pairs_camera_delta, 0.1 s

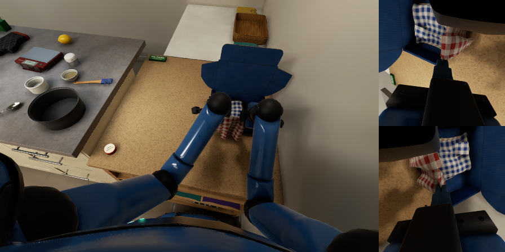R 244 -30 735, 0 8 100, 18 -98 8, 2. L 129 -48 747, 16 10 98, -17 98 -7, 2. Base. Head 7 56. Camera 753, 0 -56 -83

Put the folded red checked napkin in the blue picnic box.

R: position x=+2 y=-12 z=+15 rotation rx=-0.5 ry=-0.4 rz=+0.3 grip=-2 | L: position x=+2 y=-12 z=+15 rotation rx=-1.0 ry=+0.0 rz=+0.0 grip=-2 | base forward=+0 left=+0 turn_left=+0.0
